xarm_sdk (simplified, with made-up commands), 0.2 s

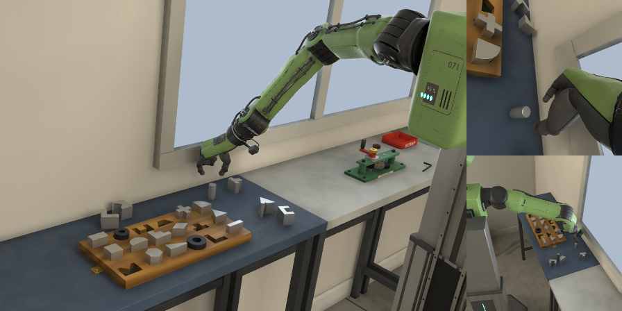R 223 -659 84, -19 -32 -93, 90 -43 -4, 26, tips 14 19 124, 15 75 125, 6 43 74, -10 40 66. Camera 1037 739 786, -50 -79 -37, -86 49 12
arm.set_servo_cartesian([223.4, -658.7, 84.3, -177.5, 21.9, 65.7])
arm.set_gripper_position(228)
arm.move_thumb(14.5, 18.6, 124.2)
arm.move_index(15.0, 75.1, 125.4)
arm.move_middle(6.2, 43.5, 73.7)
arm.move_ring(-9.8, 40.1, 66.0)

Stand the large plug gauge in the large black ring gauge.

arm.set_servo_cartesian([222.9, -653.8, 75.5, -178.4, 21.9, 64.7])
arm.set_gripper_position(197)
arm.move_thumb(15.5, 22.1, 123.7)
arm.move_index(15.4, 71.1, 124.9)
arm.move_middle(6.2, 43.5, 73.1)
arm.move_ring(-9.8, 40.0, 66.1)
